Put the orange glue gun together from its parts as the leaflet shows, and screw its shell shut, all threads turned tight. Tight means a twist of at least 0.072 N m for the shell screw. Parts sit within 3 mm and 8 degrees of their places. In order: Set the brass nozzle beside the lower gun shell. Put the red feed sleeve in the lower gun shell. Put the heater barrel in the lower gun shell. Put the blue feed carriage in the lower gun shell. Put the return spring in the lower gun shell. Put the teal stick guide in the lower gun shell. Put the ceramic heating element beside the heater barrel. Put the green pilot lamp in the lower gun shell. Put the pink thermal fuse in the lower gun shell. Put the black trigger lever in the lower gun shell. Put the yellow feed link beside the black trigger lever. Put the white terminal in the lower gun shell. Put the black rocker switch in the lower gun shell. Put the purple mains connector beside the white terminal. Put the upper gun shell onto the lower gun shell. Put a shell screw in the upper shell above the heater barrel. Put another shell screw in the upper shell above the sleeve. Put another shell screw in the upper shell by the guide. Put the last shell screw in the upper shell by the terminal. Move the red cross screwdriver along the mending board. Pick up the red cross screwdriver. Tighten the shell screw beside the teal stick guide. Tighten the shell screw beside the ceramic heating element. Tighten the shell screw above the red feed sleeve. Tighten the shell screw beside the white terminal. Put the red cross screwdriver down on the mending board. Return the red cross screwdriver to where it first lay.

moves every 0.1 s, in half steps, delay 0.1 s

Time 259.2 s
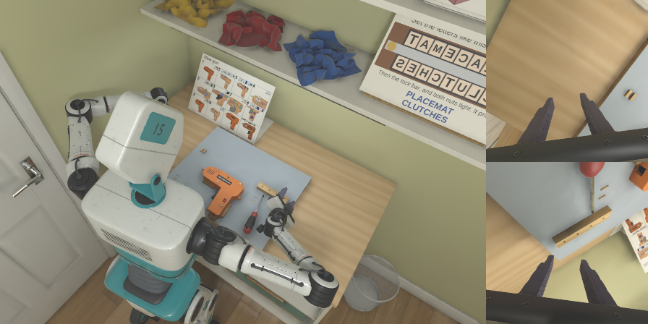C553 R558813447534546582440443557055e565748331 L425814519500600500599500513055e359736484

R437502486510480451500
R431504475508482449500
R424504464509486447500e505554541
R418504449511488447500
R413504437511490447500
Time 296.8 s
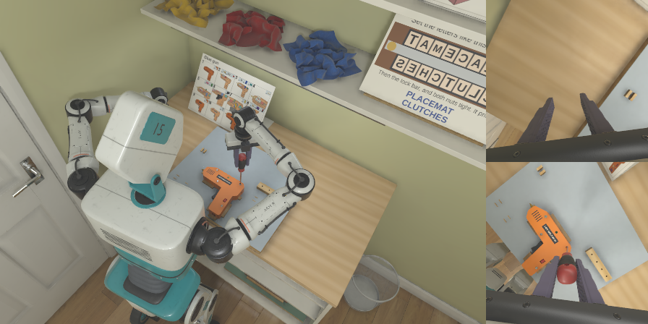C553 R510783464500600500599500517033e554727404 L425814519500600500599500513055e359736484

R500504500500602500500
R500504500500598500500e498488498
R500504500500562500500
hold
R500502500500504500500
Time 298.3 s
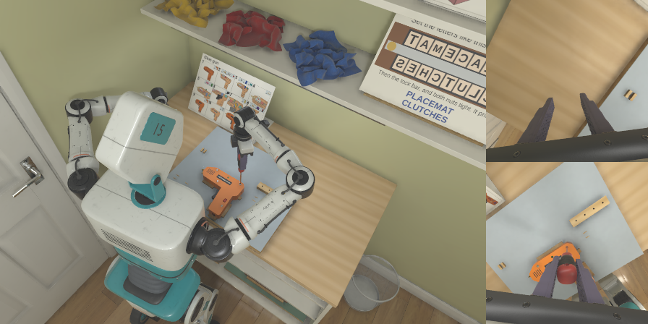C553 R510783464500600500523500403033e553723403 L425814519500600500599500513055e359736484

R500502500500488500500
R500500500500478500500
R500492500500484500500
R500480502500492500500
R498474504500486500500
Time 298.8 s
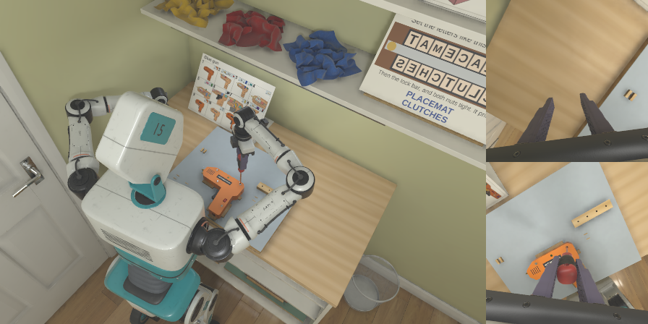C553 R510782464500600500532500405033e553723403 L425814519500600500599500513055e359736484

R493480505500472500500
R487490508500444500500e490498513
R480496514500418500500e486498518
R476500517500402500500
R476500517500394500500
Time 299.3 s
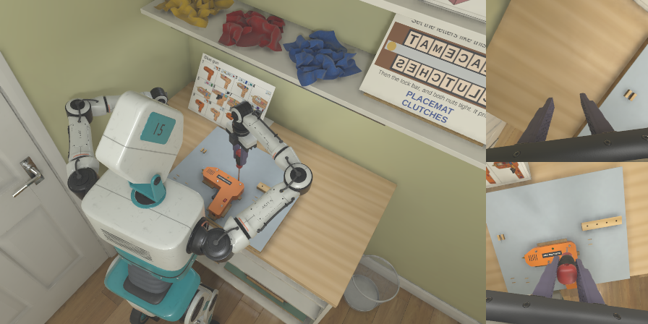C553 R507779467500600500574500433033e550723407 L425814519500600500599500513055e359736484

R476500517500390500500
R475500519500390500500e481508524
R473500519500390500500e479506524
R474500517502390500500e481508522
R474500517502390500500e481508520
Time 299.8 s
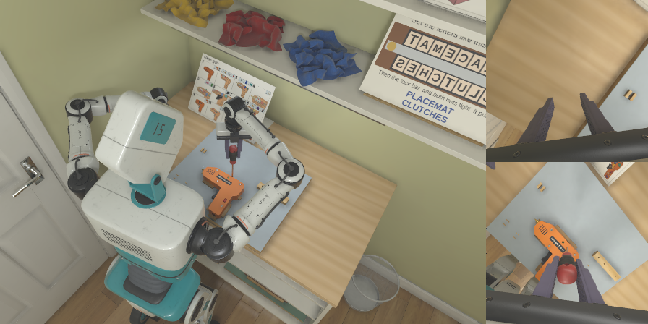C553 R500779471500600500596500529033e545726414 L425814519500600500599500513055e359736484

R476498517502390500500e479508522
R474500517500388500500e477506521
R473500519500388500500
R473500519502390500500
R476500517502390500500
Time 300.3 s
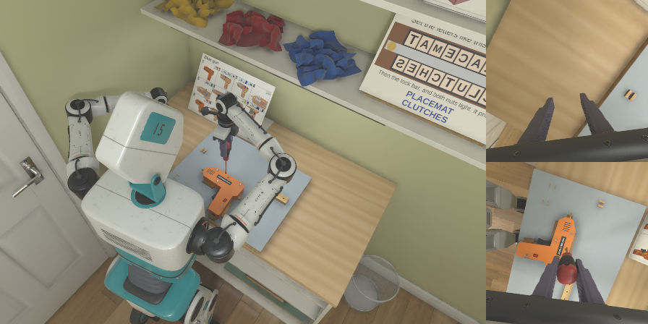C553 R493779476500600500523500597033e538728420 L425814519500600500599500513055e359736484

R476500517502390500500e475504519
R474500517500390500500e471500521
R476500517500396500500e476502515
R478500515502406500500e478504515
R485500510502432500500e485502510
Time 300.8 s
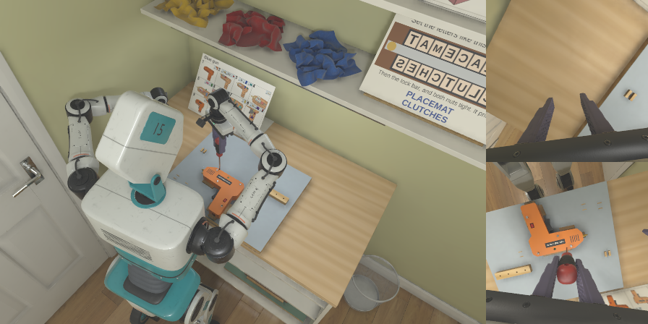C553 R486779481500600499431500572033e532729425 L425814519500600500599500513055e359736484

R491498507500460500500
R496500503500482500500
R498504500
hold
R502502500
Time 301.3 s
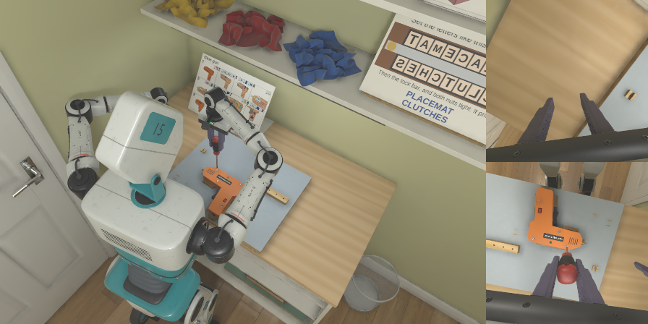C553 R484779482500600500414500551033e530730425 L425814519500600500599500513055e359736484

hold
hold
R500506500500498500500
R498514500500496500500
R498516500
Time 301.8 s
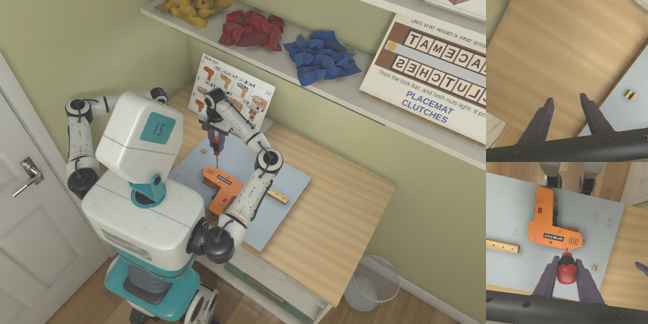C553 R484780482500600500414500550033e530731426 L425814519500600500599500513055e359736484

R500514500500506500500
R502510500500544500500
R500508500500582500500
R500506500500600500500e502496498
R500506500500604500500
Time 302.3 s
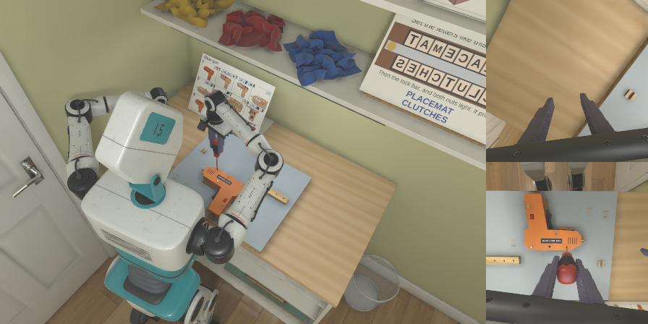C553 R484782482500600500440500580033e531731425 L425814519500600500599500513055e359736484

R500506500500606500500
R500506502500604500500e500494498
R500506502500604500500
R500506502500606500500
R500506500500606500500e502494498
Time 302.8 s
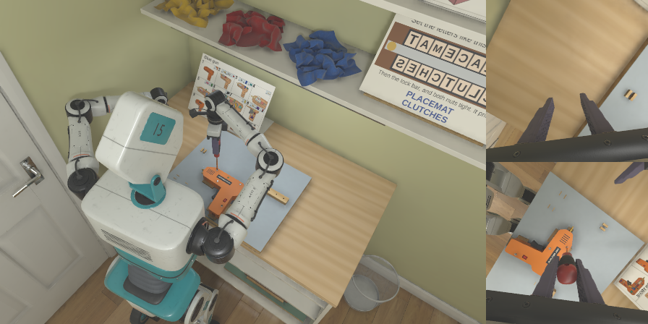C553 R484782482500600500533500594033e531730425 L425814519500600500599500513055e359736484

R500506500500604500500
R500506500500604500500
R500506502500604500500e500492498
R500506502500604500500
R500506500500606500500
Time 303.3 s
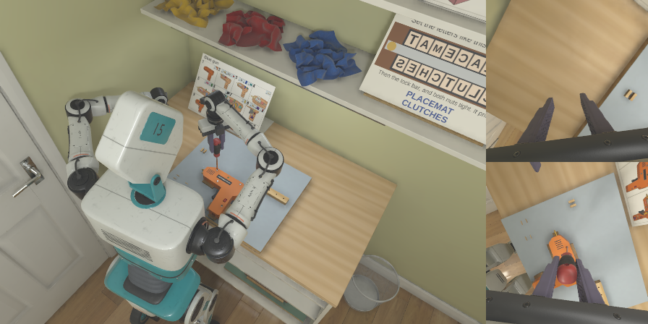C553 R484782482500600500597500526033e531727425 L425814519500600500599500513055e359736484

R500506500500606500500
R502506500500604500500e500492498
R502506500500604500500
R500506500500604500500e500488496
R500506500500604500500
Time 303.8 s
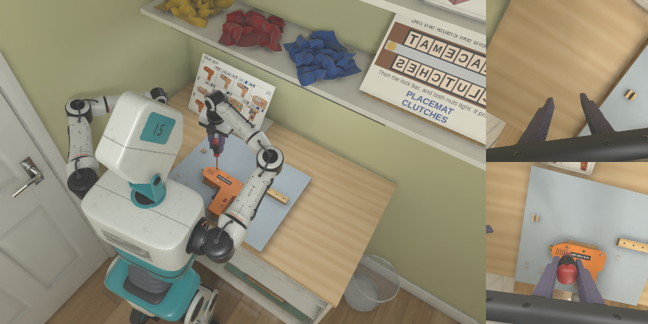C553 R484782482500600500576500434033e531725424 L425814519500600500599500513055e359736484

R500506500500606500500
R500506500500606500500
R500506500500604500500e498488498
R500506500500604500500
R500506500500598500500
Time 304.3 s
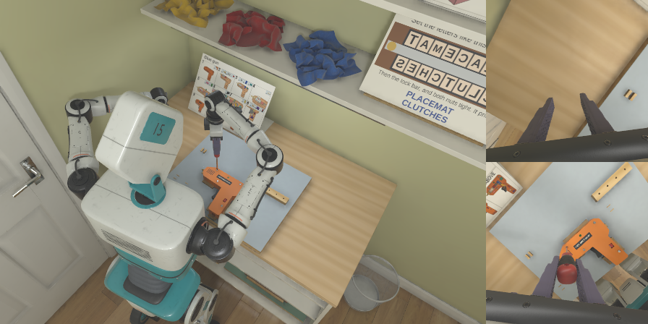C553 R484782482500600500488500401033e530722423 L425814519500600500599500513055e359736484

R500506500500562500500
hold
R500506502500504500500
hold
R500504500500498500500
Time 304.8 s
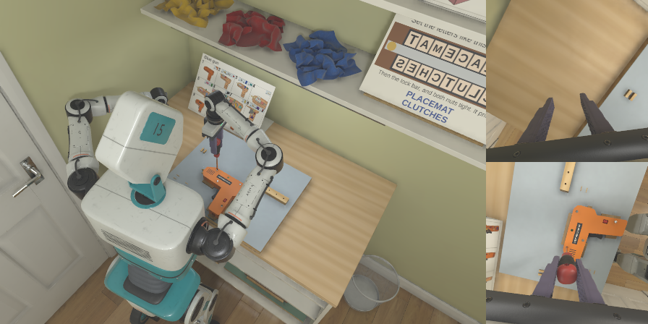C553 R484782482500600500452500412033e530721423 L425814519500600500599500513055e359736484

R500498500500484500500
R500490500500464500500e498494500
R500490500500432500500e498496500
R500494500500404500500e500506502
R500500500500392500500
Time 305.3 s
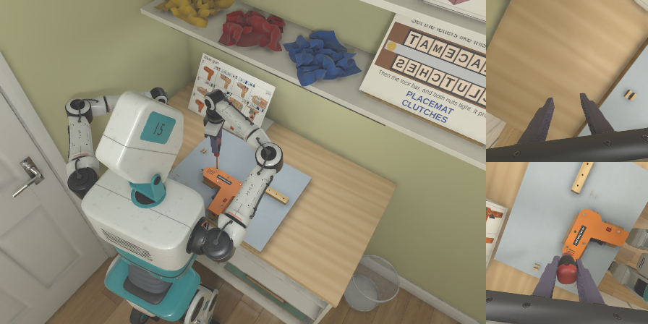C553 R484781482500600500489500401033e530722423 L425814519500600500599500513055e359736484

R502500500500390500500
R500500500500390500500e500508504
R500498500500390500500
R500498500500390500500
R500500500500390500500
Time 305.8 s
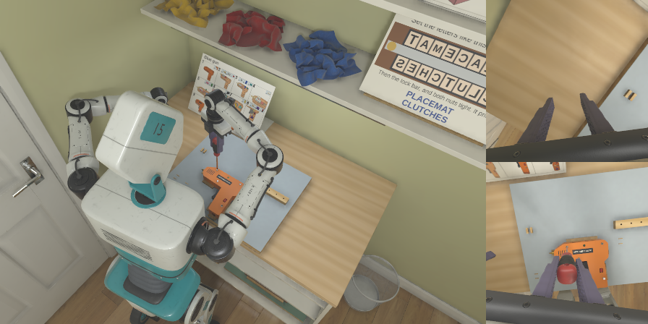C553 R484781482500600500580500440033e531725424 L425814519500600500599500513055e359736484

R500500500500390500500e500506502
R500500500500390498500
R500500500500390500500
R498502500500388500500e500508502
R500500500500390500500
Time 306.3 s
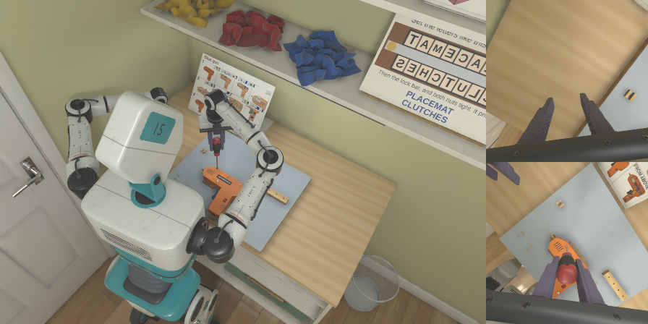C553 R484781482500600500593500538033e531728425 L425814519500600500599500513055e359736484

R500498500500390500500
R500500500500390500500e500508502
R500500500500390500500
R500500500500388500500
R500500500502388500500e500502502
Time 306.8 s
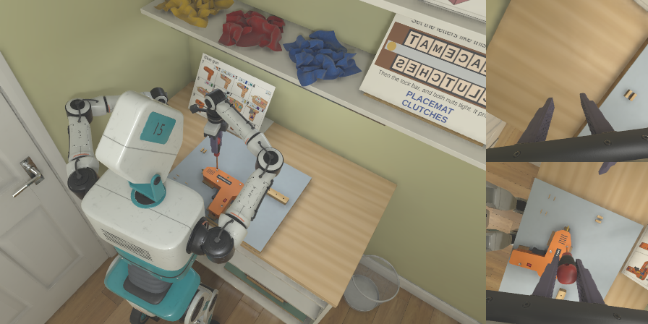C553 R484781482500600500514500599033e531730425 L425814519500600500599500513055e359736484

R500500500502390500500
R500498500500390500500
R500500500500390500500
R500502500500396500500e500502500
R500508500500426500500
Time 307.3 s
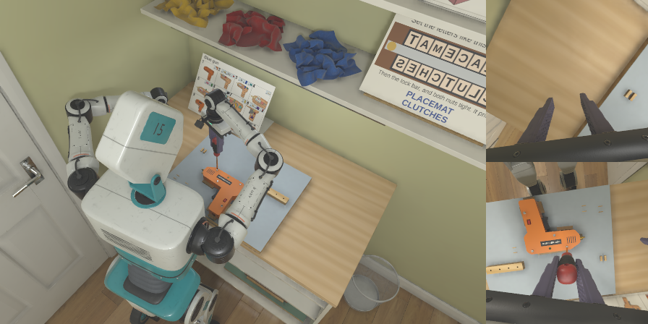C553 R484781482500600500422500563033e531731426 L425814519500600500599500513055e359736484

R500512500
R500510500500530500500
R500506500500580500500
R500506500500604500500e502496498
R500506500500608500500
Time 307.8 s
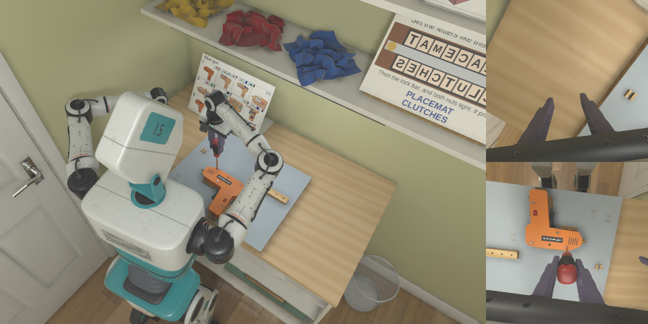C553 R484782482500600500432500574033e531732425 L425814519500600500599500513055e359736484

R500506500500610500500
R500506500500610500500e500496500
R500506502500610500500
R500506502500610500500
R500506500500610500500e502492496
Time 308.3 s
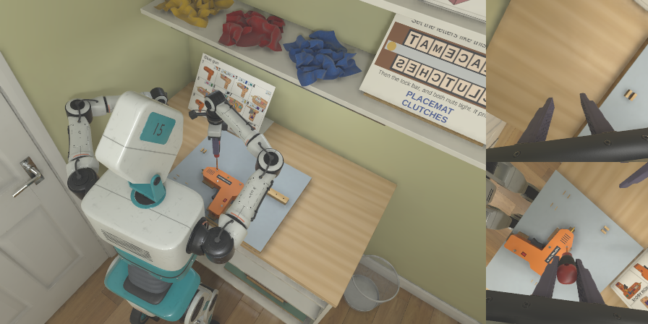C553 R484783482500600500526500597033e531730425 L425814519500600500599500513055e359736484

R500506500500610500500
R500506500500608500500
R500506502500608500500
R500506502500610500500e502492496
R500506500500610500500
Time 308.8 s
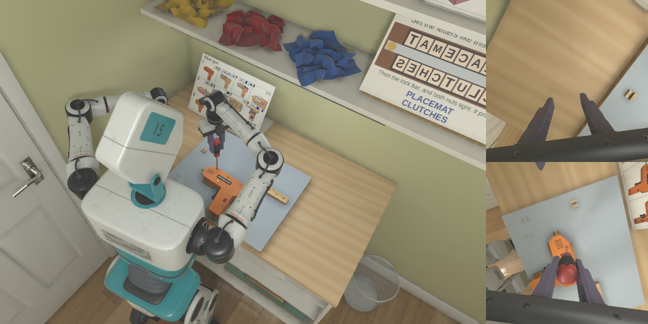C553 R484783482500600500595500530033e531728425 L425814519500600500599500513055e359736484

R500506500502610500500
R502506500500610500500e502492496
R502506502500610500500
R500506502500610500500
R500506500500610498500
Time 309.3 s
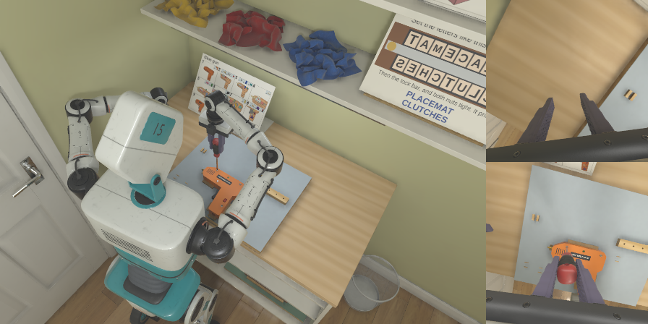C553 R484783482500600500576500435033e531726424 L425814519500600500599500513055e359736484

R500506500500610500500e500488496
R502506500500610500500
R502506500500610500500
R500506500500610500500
R500506500500602500500e498486498
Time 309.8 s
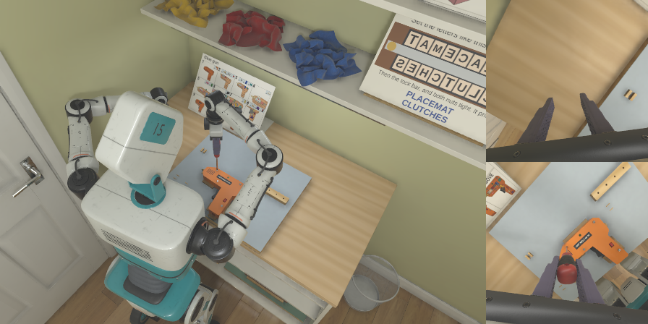C553 R484783482500600500485500401033e531723424 L425814519500600500599500513055e359736484

R500506500500564500500
R500506500500524500500
hold
hold
R500498500500486500500
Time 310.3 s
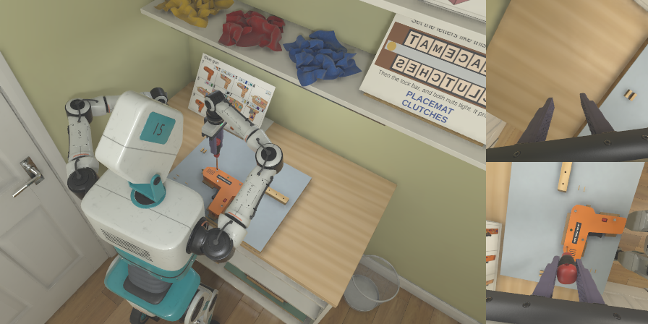C553 R484783482500600500449500414033e530722423 L425814519500600500599500513055e359736484

R500490500500464500500
R500490500500432500500
R500496500500406500500
R500500500500392500500e500508502
R500500500500390500500
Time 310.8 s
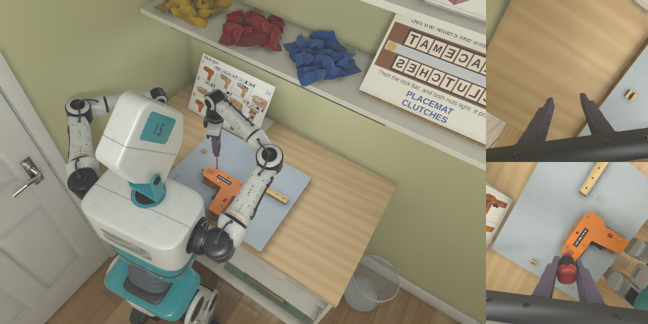C553 R484781482500600500505500400033e531724424 L425814519500600500599500513055e359736484

R500498500500390500500
R500500500500390500500
R500500500500390500500e500506502
R500500500500390498500
R500500500500390498500
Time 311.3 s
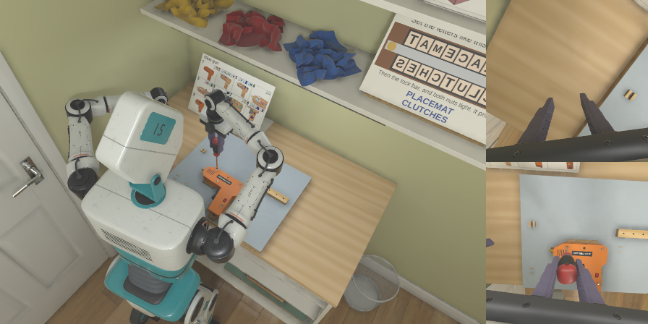C553 R484781482500600500588500453033e531726424 L425814519500600500599500513055e359736484

R500500500500388500500
R500500500500388500500e502506500
R502500500500390500500
R500498500500390500500
R500500500500390500500e500504502
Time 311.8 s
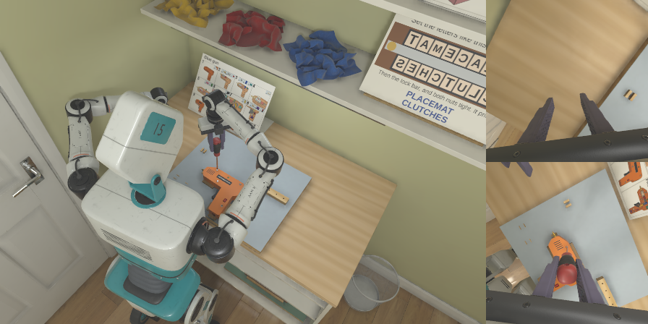C553 R484781482500600500585500553033e531729425 L425814519500600500599500513055e359736484

R500500500500390500500
R500500500500390500500
R500500500500390500500
R500500500500390500500e500502500
R500500500500388500500
